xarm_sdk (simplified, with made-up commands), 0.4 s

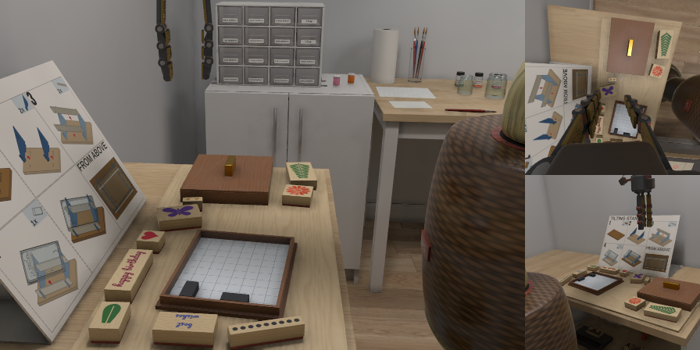R 601 -72 1069, 0 0 -100, -98 -19 0, 47. Camera 388 786 1216, 9 -93 -36, -99 -11 1
arm.set_servo_cartesian([601.5, -72.5, 1068.8, 179.9, -0.2, -78.8])
arm.set_gripper_position(306)

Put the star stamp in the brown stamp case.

arm.set_servo_cartesian([601.4, -73.1, 1060.8, 179.9, -0.2, -78.9])
